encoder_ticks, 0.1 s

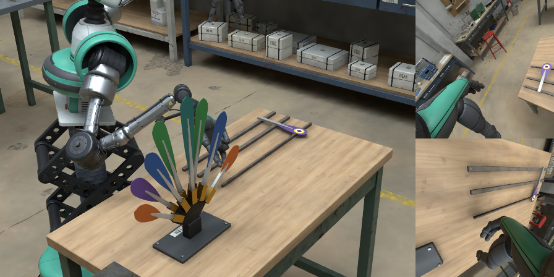R joints -28 39 56 134 47 -91 -78, 308 -553 110, 15 -80 -58, 55 55 -63, 28, tips 15 26 124, 24 68 125, 6 68 125, -10 40 66, -21 39 58. L joints 119 25 -77 94 -105 97 -114, 528 17 351, 0 0 -100, -100 0 0, 96, tips 15 12 123, 21 -106 124, 4 -106 125, -13 -107 122, -28 -104 102. Torso joints 212. Base. Camera -138 -2014 1015, 24 85 -48, 95 -29 -4
1731,2495,2685,3574,2578,1016,1165,28,15,26,124,24,68,125,6,68,125,-10,40,66,-21,39,58,3403,2334,1176,3118,850,3148,753,96,15,12,123,21,-106,124,4,-106,125,-13,-107,122,-28,-104,102,212,0,0,2048

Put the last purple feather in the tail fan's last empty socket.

1819,2579,2572,3538,2617,972,1321,27,15,25,124,24,68,125,6,68,125,-10,40,66,-21,39,58,3403,2334,1176,3118,851,3148,753,96,15,12,123,21,-106,124,4,-106,125,-13,-107,122,-28,-104,102,212,0,0,2048
